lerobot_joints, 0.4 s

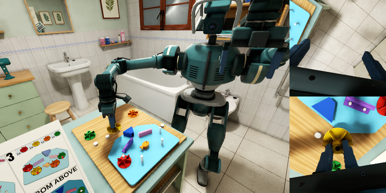R joints 87 57 -83 85 -92 95 -93, 509 -353 122, 0 0 -100, 85 52 0, 21. L joints 144 26 -112 88 -43 97 -124, 402 108 384, 0 0 -100, 0 100 0, 110. Torso joints 336. Base. Camera 885 11 527, -78 -40 -48, -43 90 -5
{"right_j1.pos": 87.3, "right_j2.pos": 56.7, "right_j3.pos": -82.8, "right_j4.pos": 85.2, "right_j5.pos": -91.8, "right_j6.pos": 94.8, "right_j7.pos": -92.9, "right_grip.pos": 19, "left_j1.pos": 143.8, "left_j2.pos": 25.6, "left_j3.pos": -111.8, "left_j4.pos": 88.2, "left_j5.pos": -43.2, "left_j6.pos": 97.2, "left_j7.pos": -123.8, "left_grip.pos": 100, "t1.pos": 336.4, "forward.pos": 0.0, "left.pos": 0.0, "turn_left.pos": 0.0}

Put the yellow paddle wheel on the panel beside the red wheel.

{"right_j1.pos": 89.2, "right_j2.pos": 38.5, "right_j3.pos": -84.5, "right_j4.pos": 76.6, "right_j5.pos": -92.2, "right_j6.pos": 95.0, "right_j7.pos": -80.4, "right_grip.pos": 0, "left_j1.pos": 143.8, "left_j2.pos": 25.6, "left_j3.pos": -111.8, "left_j4.pos": 88.1, "left_j5.pos": -43.1, "left_j6.pos": 97.4, "left_j7.pos": -123.9, "left_grip.pos": 100, "t1.pos": 335.1, "forward.pos": 0.0, "left.pos": 0.0, "turn_left.pos": 0.0}
